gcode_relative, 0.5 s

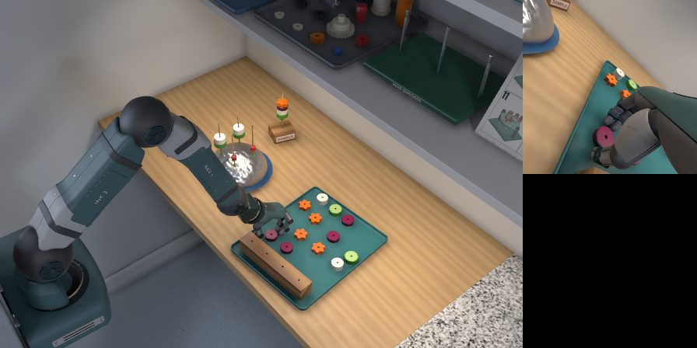R 606 -15 19, 2 0 -100, 100 -6 2, 38, tips 15 20 125, 21 73 125, 4 73 125. Camera -37 -920 1316, 40 59 -70, 82 -57 -1

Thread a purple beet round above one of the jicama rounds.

G91 G1 X0.0 Y0.0 Z0.0 A0.0 B0.0 C0.0 S11.9
M100 (thumb) -0.2 8.3 0.1
M100 (index) 0.0 -9.4 0.1
M100 (middle) 0.0 -9.7 0.1
